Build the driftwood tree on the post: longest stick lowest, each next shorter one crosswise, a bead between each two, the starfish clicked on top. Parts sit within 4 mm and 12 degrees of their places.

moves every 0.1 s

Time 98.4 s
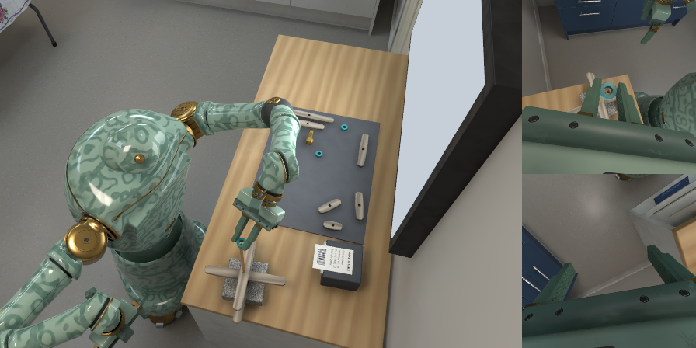C557 R411782313499600501557500582110e344747296 L486731353456572447423500564024e511722448

hold
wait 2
L499502501
L497504501
L498508501
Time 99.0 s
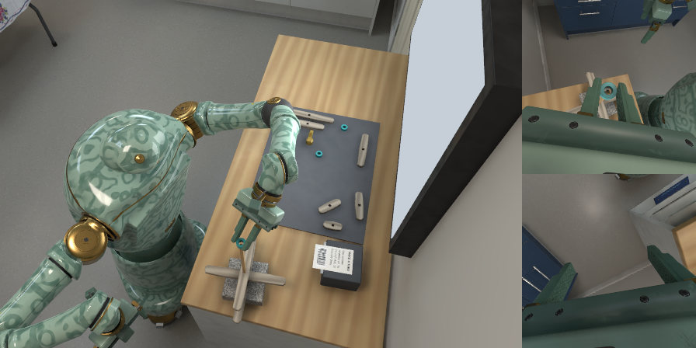C557 R411782313499600501557500582110e344746296 L485732353456572447423500564024e512723449

L499511501e503505505
L500509501e502502504
hold
hold
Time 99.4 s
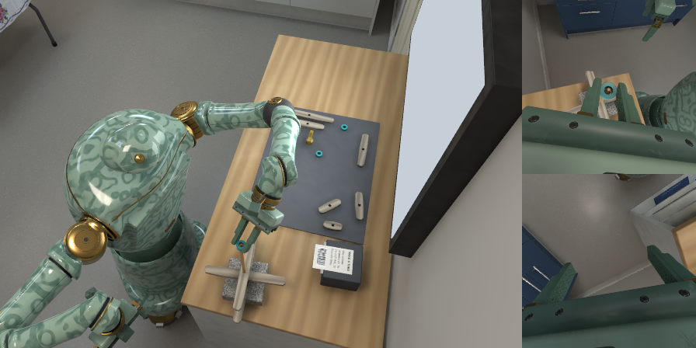C557 R411782313499600501557500582110e344747296 L485736353456572447423500564024e512724450

L499500500
L499501501
L499502501
hold
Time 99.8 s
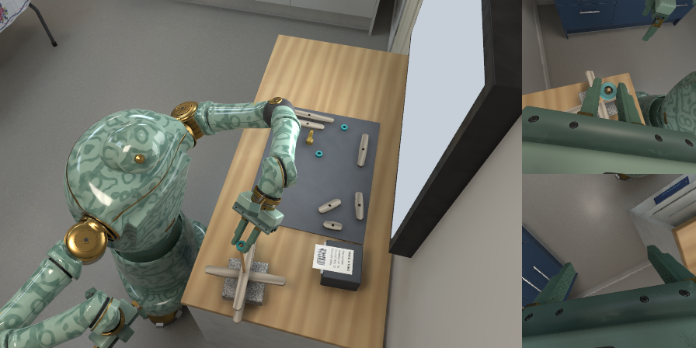C557 R411782313499600501557500582110e344747296 L485736353456572447423500564024e513724450

hold
hold
L499516500
L499533500
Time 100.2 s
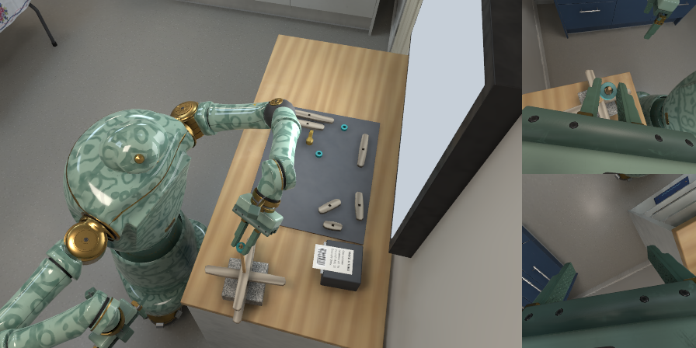C557 R411782313499600501557500582110e344746296 L485741353456572447423500564024e513725450

L500545501
L500549501
L499552501
L499552501
